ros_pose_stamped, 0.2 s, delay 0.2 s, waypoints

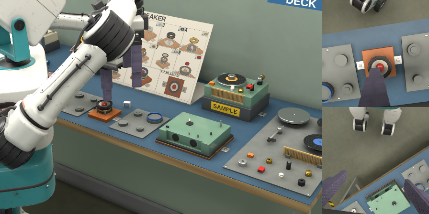R 369 50 1120, 0 0 -100, 0 100 0, 128. L 341 388 893, 0 0 -100, -68 74 0, 0. Camera 135 -1271 1684, 21 87 -45, 97 -23 0
right_pose: {position: {x: 0.3686, y: 0.0500, z: 1.1198}, orientation: {x: 0.000, y: -1.000, z: 0.000, w: 0.000}}
right_gripper: {position: 0.1280}
left_pose: {position: {x: 0.3412, y: 0.3883, z: 0.8930}, orientation: {x: -0.364, y: 0.931, z: 0.000, w: 0.001}}
left_gripper: {position: 0.0000}

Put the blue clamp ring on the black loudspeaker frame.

right_pose: {position: {x: 0.3689, y: 0.0496, z: 1.1197}, orientation: {x: 0.002, y: -1.000, z: 0.000, w: 0.000}}
left_pose: {position: {x: 0.3816, y: 0.3668, z: 0.9000}, orientation: {x: -0.364, y: 0.931, z: 0.002, w: -0.001}}
left_gripper: {position: 0.0400}
